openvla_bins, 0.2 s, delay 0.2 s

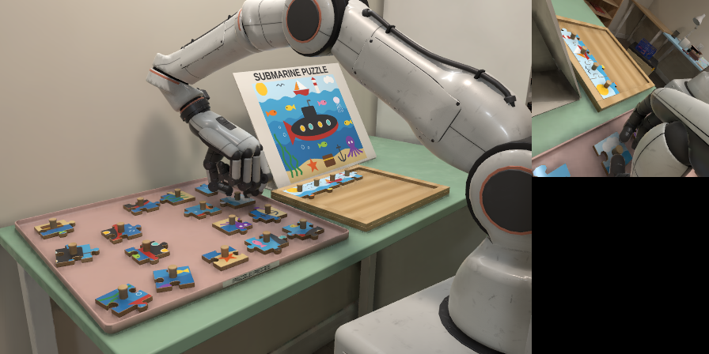R -61 45 1052, 0 96 29, 94 10 -32, 10, tips 24 44 155, 25 89 157, 9 61 105, -14 57 94, -31 55 84. Base. Camera 374, -1 -95 -30

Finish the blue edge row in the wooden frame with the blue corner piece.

128 130 128 128 128 128 19 128 128 128 128 128 128 128 128 128 128 128 128 128 128 128 128 128 128
